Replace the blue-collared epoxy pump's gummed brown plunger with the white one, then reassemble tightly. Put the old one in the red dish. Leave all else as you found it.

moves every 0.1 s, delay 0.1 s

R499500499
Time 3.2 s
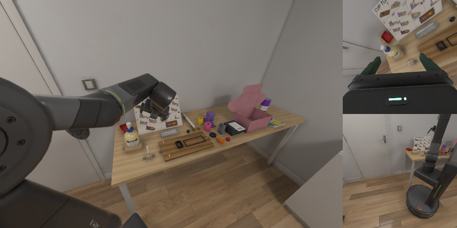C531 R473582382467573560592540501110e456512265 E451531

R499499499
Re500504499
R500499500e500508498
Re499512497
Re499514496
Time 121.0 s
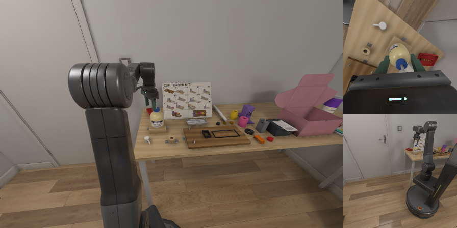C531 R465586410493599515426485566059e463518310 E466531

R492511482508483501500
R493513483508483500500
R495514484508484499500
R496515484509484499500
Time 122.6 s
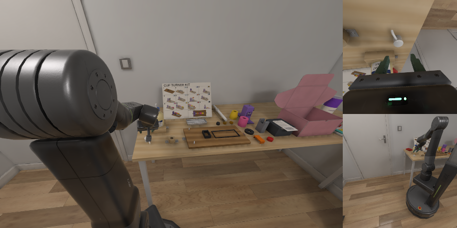C531 R461615388474582552406491468059e467513283 E466531

R501517492507490495500
R501513494504494497500
R501508496502497499500
R501505497501499500500
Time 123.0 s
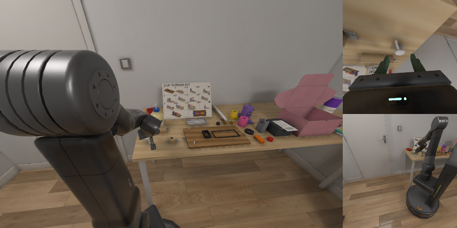C531 R461622385472578556411500455059e467513285 E466531

hold
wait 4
R499500500
hold
hold
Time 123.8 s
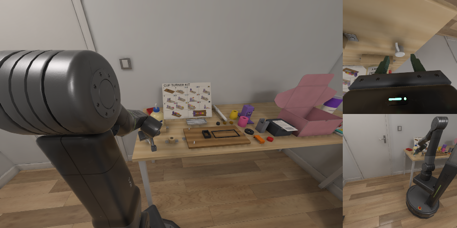C531 R461623385472578556411500455059e467513285 E466531

R500500500
hold
R499502501500500500496
R496509506
R494517512500500500491
R493520514
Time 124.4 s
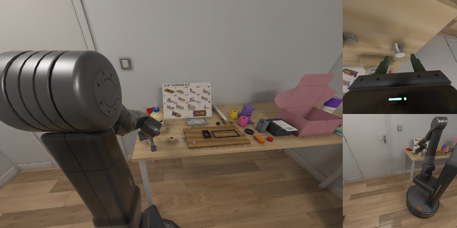C531 R461625387472578556410500455056e467513288 E466531

R494517513
R496509507
hold
hold
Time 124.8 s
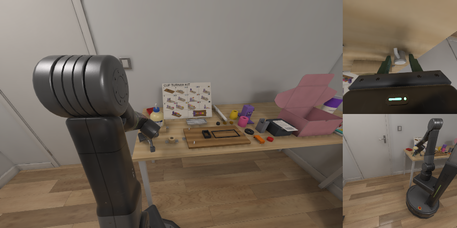C531 R458632391472578556411500455050e466515298 E466531

R500500499500500500460
R500500500500500500460
R500500500500500500460
hold
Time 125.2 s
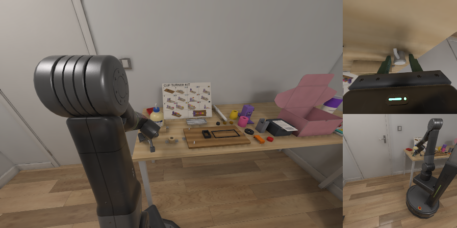C531 R458632392472578556411500455050e466515298 E466531

hold
R500499499500500500467
hold
hold
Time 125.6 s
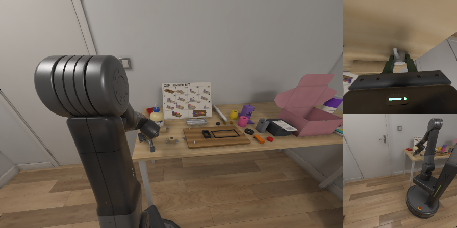C531 R458632392472578556411500455032e466515298 E466531

hold
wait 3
R500487500
R500473500500502499500
R501461501500505499500
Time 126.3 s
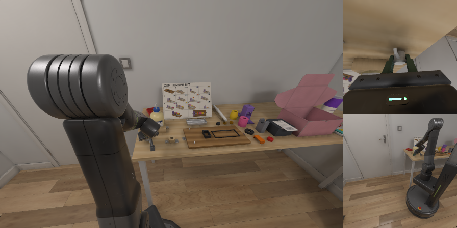C531 R459626392473578556410500456032e466514293 E466531

R502454503499509500500
R504450506499511500500
R505450509500511500500
R506452514500511500500
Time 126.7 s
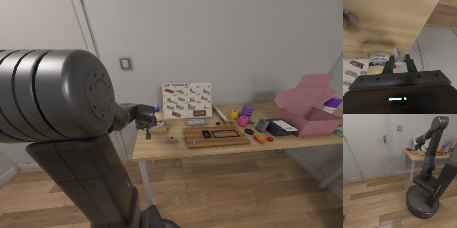C531 R460605394481579559405500470032e467512280 E466531

R508454518500511500500
R510456523500511500500
R512460528501511500500
R515467534501511500500
